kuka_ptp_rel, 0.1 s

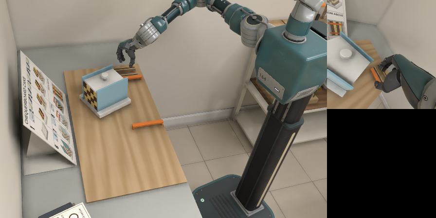R joints 71 91 -87 111 45 -79 100, 417 -517 176, -1 -2 -100, 34 -94 1, 38, tips 15 20 125, 24 73 125, 6 73 125, -10 41 66, -21 39 59. Torso joints 762. Base. Camera 975 659 1128, -41 -61 -68, -87 48 10

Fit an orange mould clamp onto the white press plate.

PTP_REL {A1 -0.77, A2 1.00, A3 -0.36, A4 0.39, A5 0.55, A6 -0.94, A7 3.36}
GRIP(38.0)
